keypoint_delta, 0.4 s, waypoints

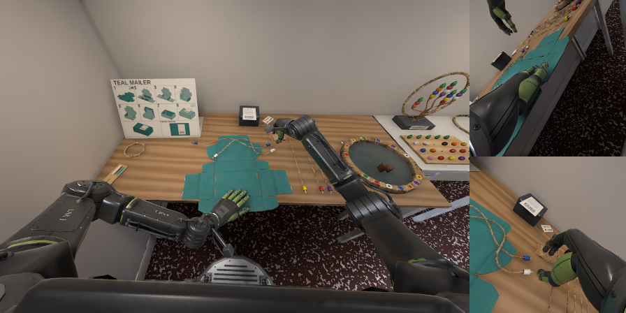R 198 503 541, -1 98 20, -4 -20 98, 38, tips 15 21 124, 24 73 126, 6 73 125, -9 41 66, -21 39 59. L -8 651 227, 14 97 18, -61 23 -76, 31, tips 56 -104 75, 27 -144 97, 5 -155 101, -18 -145 97, -40 -123 85. Base. Head 2 50. Camera 1417, 0 77 64, 100 0 0

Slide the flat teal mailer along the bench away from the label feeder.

R500500500500501496500499505t500500500i500500499m500500500r500500500l500500500 L505481547500498500491502496t500499500i500500500m500502503r500500500l500500500 B500500500
